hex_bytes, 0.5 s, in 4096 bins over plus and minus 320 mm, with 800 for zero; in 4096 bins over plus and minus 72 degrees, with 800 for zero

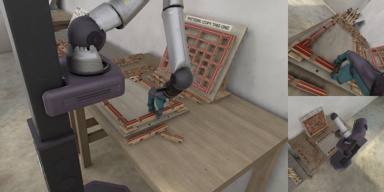R 63 524 761, -1 100 1, -54 -1 84, 19, tips 15 27 125, 24 60 126, 7 61 125, -10 43 56, -22 42 51. Base. Camera 1377, 1 50 87, 100 -3 0

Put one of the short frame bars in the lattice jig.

8027FD81B7F17FD7FEF3E7F979A82180B82A80E804827811800800800800800800800800800
